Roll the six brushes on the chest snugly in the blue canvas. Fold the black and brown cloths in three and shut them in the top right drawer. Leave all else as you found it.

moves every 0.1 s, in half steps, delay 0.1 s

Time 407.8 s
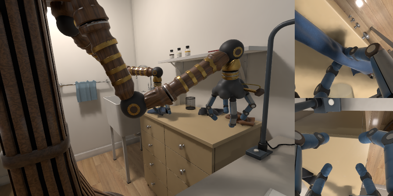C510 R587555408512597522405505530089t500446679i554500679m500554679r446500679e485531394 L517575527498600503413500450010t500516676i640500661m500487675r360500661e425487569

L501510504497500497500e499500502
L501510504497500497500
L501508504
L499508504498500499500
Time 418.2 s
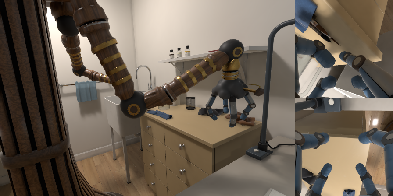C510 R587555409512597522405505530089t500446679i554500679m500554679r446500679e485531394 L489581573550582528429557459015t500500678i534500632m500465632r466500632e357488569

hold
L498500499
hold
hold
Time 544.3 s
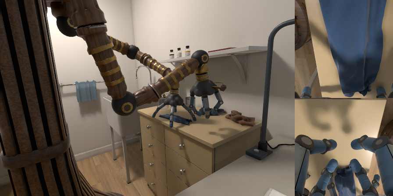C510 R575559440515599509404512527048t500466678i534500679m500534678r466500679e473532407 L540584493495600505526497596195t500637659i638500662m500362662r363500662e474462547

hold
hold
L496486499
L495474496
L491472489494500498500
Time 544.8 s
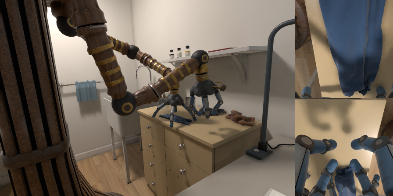C510 R575559440515599509404512527048t500466678i534500679m500534678r466500679e473532407 L540582492495600505526497596195t500637659i638500662m500362662r363500662e474460548

L485476479489500495500
L476482468485500494500e478500527
L472488461481500492500e474508526
L476500468483500493500e475516520
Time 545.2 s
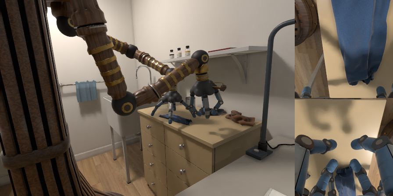C510 R575559440515599509404512527048t500466678i534500679m500534678r466500679e473532407 L535577485500600495526505596195t500637659i638500662m500362662r363500662e469460554

L485510479489500495500
L491522487494500498500
L495526494
L496518499
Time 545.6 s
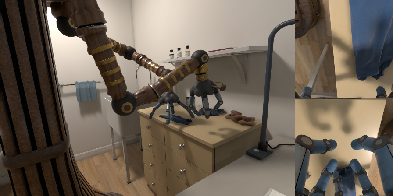C510 R575559440515599509404512527048t500466678i534500679m500534678r466500679e473532407 L534581482502599489526510596195t500637659i638500662m500362662r363500662e466464555

hold
L500498500
L502498501
L505498504
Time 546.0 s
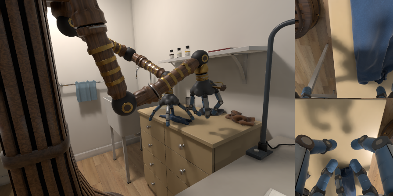C510 R575559440515598509404512527048t500466678i534500679m500534678r466500679e473532407 L534582482502599489526510596195t500637659i638500662m500362662r363500662e466464555

L507500504
L507500504
L505498504
L507496504
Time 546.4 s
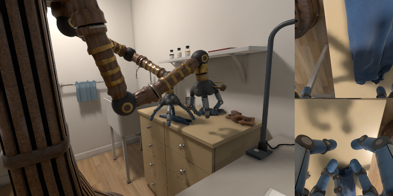C510 R575559440515599509404512527048t500466678i534500679m500534678r466500679e473532407 L536583483502599489526510596195t500637659i638500662m500362662r363500662e467465554

L509498505
L507498504
L507498504
L507498504
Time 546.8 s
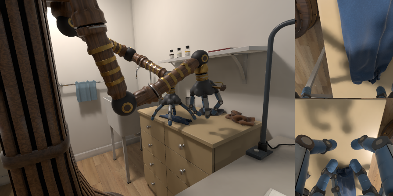C510 R575559440515599509404512527048t500466678i534500679m500534678r466500679e473532407 L538582485502599489526510596195t500637659i638500662m500362662r363500662e467465554

L507500504
L505500504
hold
L500498500
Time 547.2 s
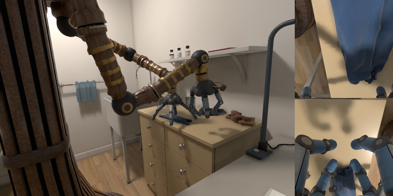C510 R575559440515599509404512527048t500466678i534500679m500534678r466500679e473532407 L539583485502599489526510596195t500637659i638500662m500362662r363500662e467465553

hold
hold
hold
L494488498
L489482495
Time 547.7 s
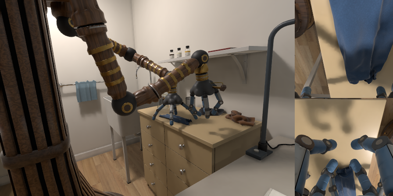C510 R575559440515599509404512527048t500466678i534500679m500534678r466500679e473532407 L539582485502599489526510596195t500637659i638500662m500362662r363500662e467464554

L477486487e498488508
L466498482
L473512486
L488520492
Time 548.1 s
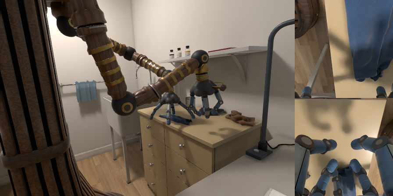C510 R575559440515599509404512527048t500466678i534500679m500534678r466500679e473532407 L534581482502599490526510596195t500637659i638500662m500362662r363500662e466464555

L496514499
hold
L500500500
L502500501
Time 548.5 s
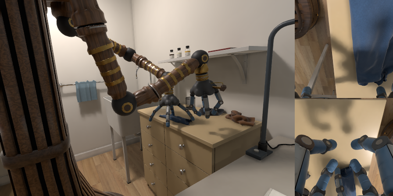C510 R575559440515599509404512527048t500466678i534500679m500534678r466500679e473532407 L534583483502599490526509596195t500637659i638500662m500362662r363500662e466465554

L504498501
L505498504
L507498504
L507498504
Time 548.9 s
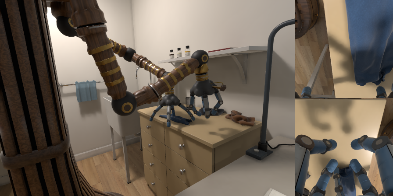C510 R575559440515599509404512527048t500466678i534500679m500534678r466500679e473532407 L535583483502599490526510596195t500637659i638500662m500362662r363500662e467465554

L507500504
L507498504
L507498504
L509498505
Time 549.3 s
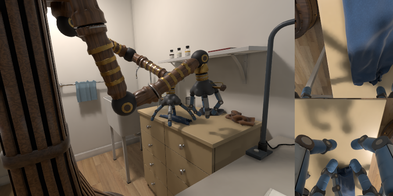C510 R575559440515599509404512527048t500466678i534500679m500534678r466500679e473532407 L538583485502599490526510596195t500637659i638500662m500362662r363500662e467465553

L507498504
L507498506
L505500504
L504500501
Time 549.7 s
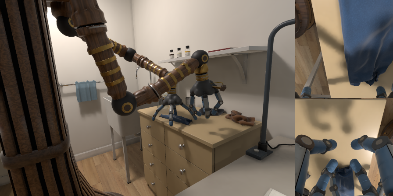C510 R575559440515599509404512527048t500466678i534500679m500534678r466500679e473532407 L539583485502599490526510596195t500637658i638500662m500362662r363500662e467465553

L500498500
hold
hold
hold
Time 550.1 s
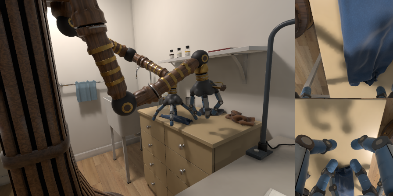C510 R575559440515599509404512527048t500466678i534500679m500534678r466500679e473532407 L540583486502599490526510596195t500637659i638500662m500362662r363500662e467465553

hold
hold
hold
hold
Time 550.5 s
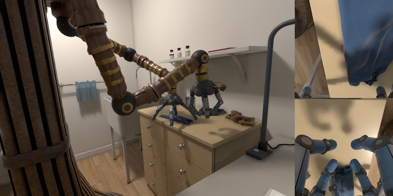C510 R575559440515599509404512527048t500466678i534500679m500534678r466500679e473532407 L540583486502599489526510596195t500637659i638500662m500362662r363500662e467465553

hold
L500500500
L502500501
L504498501
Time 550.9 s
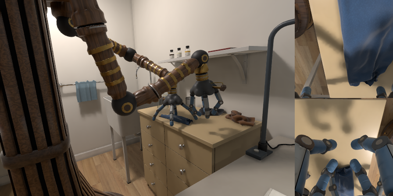C510 R575559440515599509404512527048t500466678i534500679m500534678r466500679e473532407 L540583486502599490526509596195t500637659i638500662m500362662r363500662e468465553

L507498504
L507500504e506498493
L508500502
L508498502
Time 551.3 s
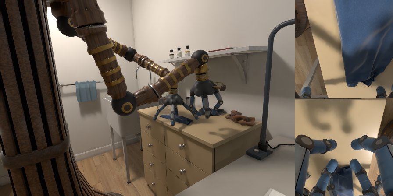C510 R575559440515599509404512527048t500466678i534500679m500534678r466500679e473532407 L542583487502599490526509596195t500637659i638500662m500362662r363500662e469465552

L506498502
L507498504
L507500504
L504500501
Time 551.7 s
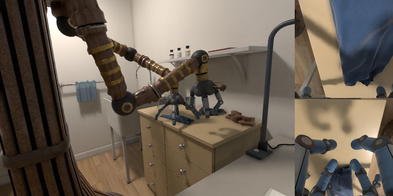C510 R575559440515599509404512527048t500466678i534500679m500534678r466500679e473532407 L544583488502599490526510596195t500637659i638500662m500362662r363500662e469465551

L502498499
hold
hold
hold
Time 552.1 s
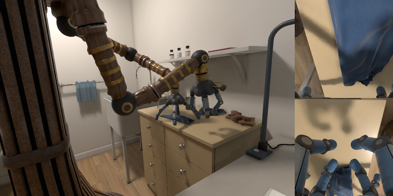C510 R575559440515599509404512527048t500466678i534500679m500534678r466500679e473532407 L544583487502599490526509596195t500637659i638500662m500362662r363500662e469465551

L498492501
L496484501
L494476500
L489474501
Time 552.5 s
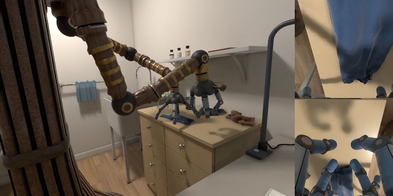C510 R575559440515599509404512527048t500466678i534500679m500534678r466500679e473532407 L544580488502599489526510596195t500637659i638500662m500362662r363500662e469464552

L484476506504500501500
L478478510
L471480514503500503500e495480515
L463482520505500504500
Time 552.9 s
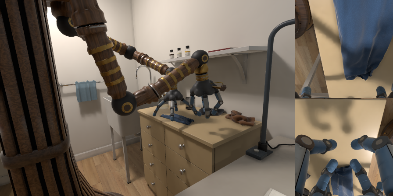C510 R575559440515599509404512527048t500466678i534500679m500534678r466500679e473532407 L538576490501600492526507596195t500637659i638500662m500362662r363500662e467459556

L457484525505500504500
L454486528505500504500
L455490526505500504500
L457494527505500504500e481486522
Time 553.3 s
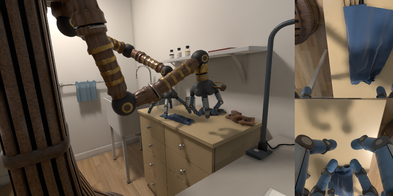C510 R575559440515599509404512527048t500466678i534500679m500534678r466500679e473532407 L529573497499600496526504596195t500637659i638500662m500362662r363500662e462456562

L455498526505500504500e481484522
L455500526505500504500
L453502526505500504500
L453502526505500504500
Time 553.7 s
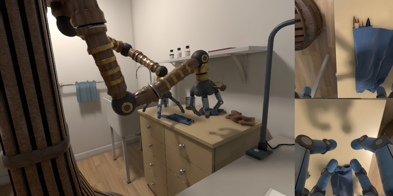C510 R575559440515599509404512527048t500466678i534500679m500534678r466500679e473532407 L520573502497600500526501597195t500637659i638500662m500362662r363500662e457453567

L455502526505500504500
L458504523506500502500
L468506516506500502500
L478510510505502504500
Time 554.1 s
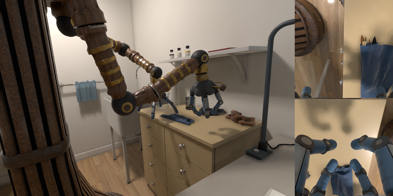C510 R575559440515599509404512527048t500466678i534500679m500534678r466500679e473532407 L511575508496600504526497597195t500637659i638500662m500362662r363500662e453452571

L484518506e506504495
L489524503
L494522500
R498498499 L496518499
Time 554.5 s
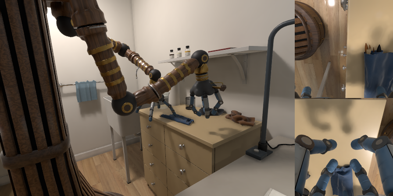C510 R575559440515599509404512527048t500466678i534500679m500534678r466500679e473532407 L509580508495600505527497596195t500637659i638500662m500362662r363500662e453454570

L498508499
hold
hold
hold
L498502499
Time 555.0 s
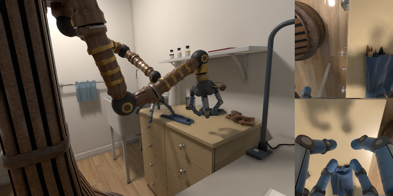C510 R575559440515599509404512527048t500466678i534500679m500534678r466500679e473532407 L509580509495600505527497596195t500637659i638500662m500362662r363500662e453455570

hold
L498504499
hold
hold
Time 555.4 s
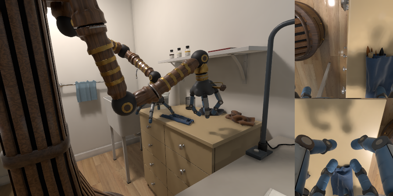C510 R575559440515599509404512527048t500466678i534500679m500534678r466500679e473532407 L509581509495600505527497596195t500637659i638500662m500362662r363500662e453456570

hold
L498500499
hold
L499500498
